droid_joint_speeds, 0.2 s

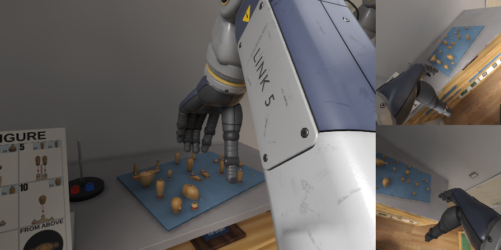R joints -61 67 51 102 -55 -96 -19, 507 -63 369, 0 0 -100, 100 0 0, 96, tips 15 -12 123, 21 106 124, 4 106 125, -13 107 122, -28 104 102. L joints 91 32 -68 135 40 -101 8, 357 297 269, 0 0 -100, -100 0 0, 96, tips 15 12 123, 21 -106 124, 4 -106 125, -13 -107 122, -28 -104 102. Torso joints 733. Base. Camera 72 431 394, 93 -28 -22, -28 -96 4

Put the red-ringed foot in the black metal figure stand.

[0.01, 0.00, 0.00, -0.01, 0.00, 0.00, 0.00, 0.00, 0.000, 0.000, 0.000, 0.000, 0.000, 0.000, 0.000, 0.000, 0.000, 0.000, 0.000, 0.000, 0.000, 0.000, 0.000, -0.01, 0.00, 0.00, -0.01, 0.00, 0.00, 0.01, 0.00, 0.000, 0.000, 0.000, 0.000, 0.000, 0.000, 0.000, 0.000, 0.000, 0.000, 0.000, 0.000, 0.000, 0.000, 0.000, 0.000, 0.228, 0.005, -0.08]
